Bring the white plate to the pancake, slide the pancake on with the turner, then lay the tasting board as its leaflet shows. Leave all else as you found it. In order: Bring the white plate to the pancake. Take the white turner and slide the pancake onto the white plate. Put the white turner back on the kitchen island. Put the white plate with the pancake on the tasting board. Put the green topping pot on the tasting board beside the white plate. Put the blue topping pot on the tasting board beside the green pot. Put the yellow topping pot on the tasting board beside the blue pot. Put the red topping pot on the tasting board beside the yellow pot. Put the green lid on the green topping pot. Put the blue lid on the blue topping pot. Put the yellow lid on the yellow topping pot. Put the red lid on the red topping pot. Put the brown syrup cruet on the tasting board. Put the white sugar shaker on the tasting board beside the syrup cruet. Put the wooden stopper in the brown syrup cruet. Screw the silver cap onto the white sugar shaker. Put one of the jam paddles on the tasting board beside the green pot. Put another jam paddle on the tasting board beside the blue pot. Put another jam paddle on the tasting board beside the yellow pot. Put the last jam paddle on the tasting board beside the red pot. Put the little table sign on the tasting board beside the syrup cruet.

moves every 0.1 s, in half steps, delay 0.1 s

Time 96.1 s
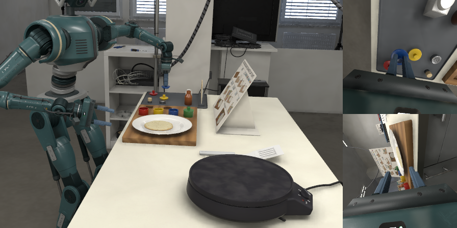C517 R440626632596525513475597496050e314597621 L496622782500600499492499400014e441551833

Re501494497 L511496398e583482450
L509500398500500500500e579482441
L510500396e579486434
L509500398e572486428
L509500398
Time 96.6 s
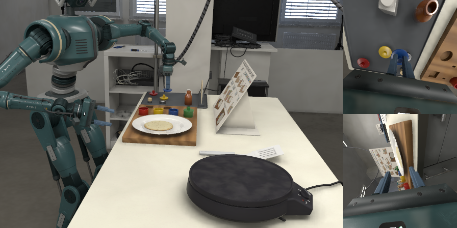C517 R440626632596525513475597496050e314597621 L498621757500600500492500400014e463547818

L510498396
L510500396
L510500396
L511500398
L509500398
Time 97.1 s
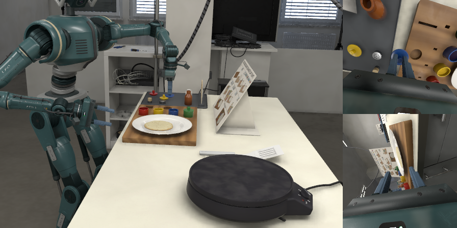C517 R440626632596525513475597496050e314597621 L501621728500600500492500400014e480545794

L509498398e528498401
L510500396
L511498398
L509500407
L508500416
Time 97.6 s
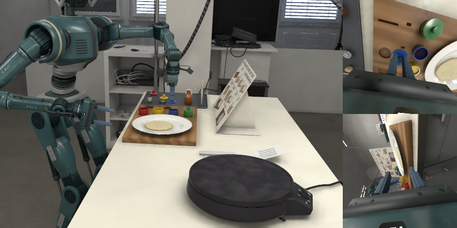C517 R440626632596525513475597496050e314597621 L503621696500600500492500400014e487546767

L506506441
L503510466
L501508487
L501502497
hold
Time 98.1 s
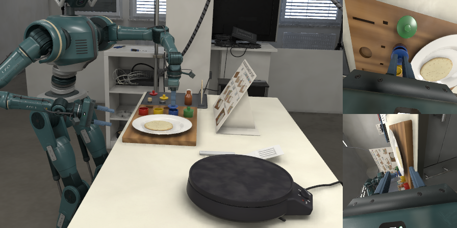C517 R440626632596525513475597496050e314597621 L504622682500600500492500400014e487548753

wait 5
L500502500
L503506501
L503510501
L503512501
L502510499
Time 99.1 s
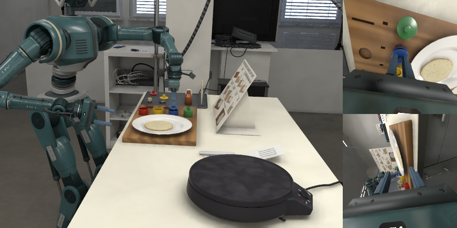C517 R440626632596525513475597496050e314597621 L505624682500600500492500400014e487549753

L502510499
L500510500
L500510500
L500508500
hold
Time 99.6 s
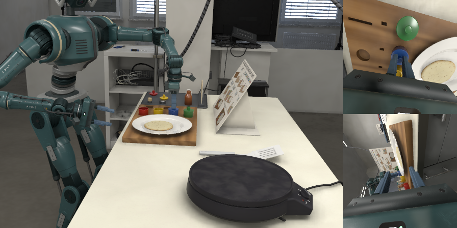C517 R440626632596525513475597496050e314597621 L505626682500600500492500400014e487550753

hold
L500504500500500500510
hold
hold
hold
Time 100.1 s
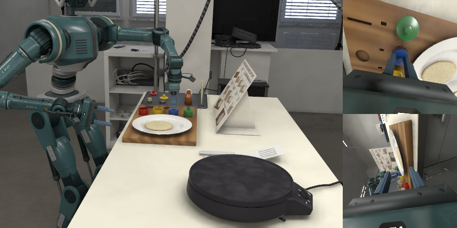C517 R440626632596525513475597496050e314597621 L505627682500600499492499400024e487551753

L500488500
L500472500
L498454510
L496440526
L492448549
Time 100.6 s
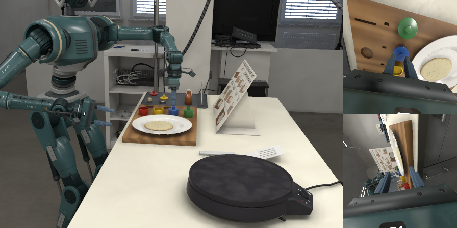C517 R440626632596525513475597496050e314597621 L505620684500600499492499400024e487548755

L490474578e498474579
L487494597
L484500600
L484500600500500500509
L486500601
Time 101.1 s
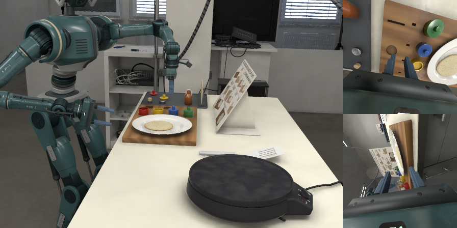C517 R440626632596525513475597496050e314596620 L502614707501600499492499400025e486542777

L486502601503500501500
L485502599
L485500599
L484500600
L484502602
